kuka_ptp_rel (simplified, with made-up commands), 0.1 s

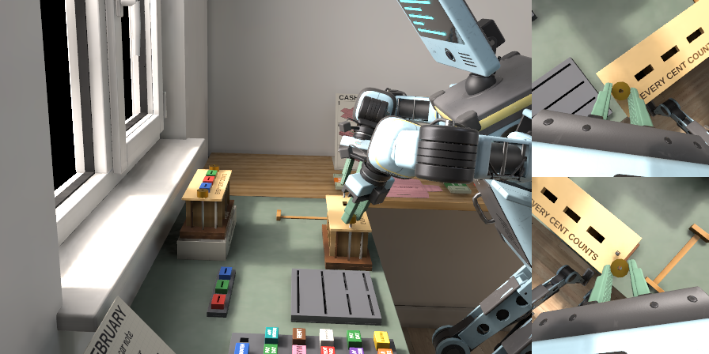R joints 112 58 -78 139 -103 73 30, 412 -150 141, 28 36 -89, 79 -62 0, 27. L joints 138 47 -107 135 -104 59 45, 428 108 135, 30 -33 -90, -74 -67 0, 27. Torso joints 345. Base. Camera 572 1526 634, 4 -96 -28, -100 -5 2

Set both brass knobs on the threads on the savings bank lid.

R: PTP_REL {A1 -0.03, A2 -0.01, A3 -0.02, A4 -0.14, A5 0.03, A6 -0.05, A7 -0.13}
R: GRIP(0.0)
L: PTP_REL {A1 -0.57, A2 -0.16, A3 -0.23, A4 -0.15, A5 -0.75, A6 -0.17, A7 0.19}
L: GRIP(0.2)
